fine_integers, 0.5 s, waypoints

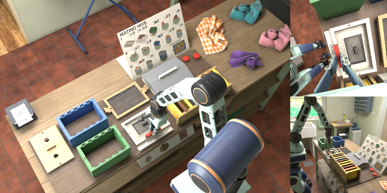R 372 62 931, -1 7 -100, 100 1 -1, 13. Base. Camera -152 502 2403, 42 -30 -86, -56 -83 2
37230,6158,93085,-21699,-21920,-693,1340,0,0,0

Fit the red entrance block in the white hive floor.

37244,6095,92154,-21806,-22010,-404,10,-6,-1,0
